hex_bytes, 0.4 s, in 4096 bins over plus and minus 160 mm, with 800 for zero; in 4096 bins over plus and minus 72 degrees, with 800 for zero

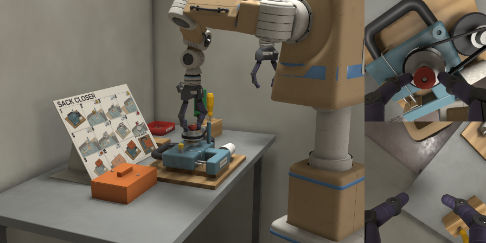R 330 265 1781, 0 100 0, -98 0 -22, 47, tips 0 -32 146, 0 32 147. L 34 374 1532, 0 100 0, 79 0 61, 35, tips 0 26 146, 0 -26 147. Base. Camera 512, 0 23 97, 100 0 0

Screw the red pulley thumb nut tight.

8008008008008008009FE8008008008008008008058038027FD8012D8B77800800800800800800800800800
